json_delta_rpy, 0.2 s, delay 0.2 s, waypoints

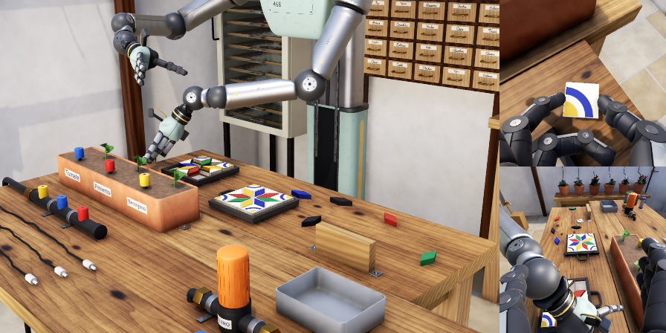R 552 -143 316, 6 95 -31, 100 -4 7, 126, tips 0 -75 145, 23 74 147, 0 74 147, -23 74 147. L 592 -178 53, 51 -37 -77, -60 -80 -1, 36, tips 0 26 145, 23 -103 128, 0 -27 147, -23 22 98. Base. Camera 1635 1422 646, -64 -70 -32, -73 68 -2

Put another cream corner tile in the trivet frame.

{"right": {"position": {"x": 0.0, "y": 0.7, "z": 0.1}, "rotation": {"roll": -0.1, "pitch": 0.0, "yaw": 0.0}}, "left": {"position": {"x": -6.5, "y": 32.5, "z": 14.5}, "rotation": {"roll": -0.3, "pitch": 0.2, "yaw": -9.0}, "grip": 0.17, "thumb": {"thumb_x": 0.0, "thumb_y": -8.2, "thumb_z": -2.4}, "index": {"index_x": 0.0, "index_y": 0.2, "index_z": 0.5}, "middle": {"middle_x": 0.0, "middle_y": 13.2, "middle_z": -3.1}, "ring": {"ring_x": 0.0, "ring_y": 0.0, "ring_z": 0.3}}, "base": {"forward": 0.0, "left": 0.1, "turn_left": 0.0}}
